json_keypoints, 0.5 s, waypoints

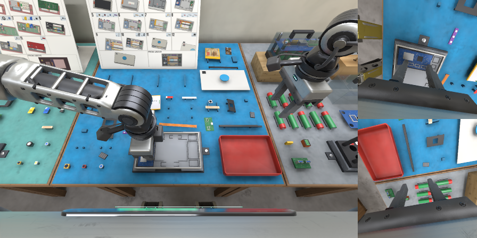R 381 -290 111, 0 1 -100, 100 5 0, 52. L 283 84 29, -1 0 -100, 100 0 -1, 47. Base. Head 0 58. Camera 109 0 473, 53 0 -85, 0 -100 0
{"right": {"points": [381.2, -290.8, 230.9, 345.3, -291.9, 110.8, 417.5, -288.5, 110.9]}, "left": {"points": [284.1, 84.6, 149.3, 316.9, 84.4, 29.1, 250.1, 84.1, 29.5]}, "base": [0.0, 0.0, 0.000], "head": [0.000, 1.013]}

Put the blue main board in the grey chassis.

{"left": {"points": [284.1, 84.8, 148.0, 324.3, 84.5, 27.8, 242.5, 84.2, 28.2]}, "head": [0.000, 1.011]}
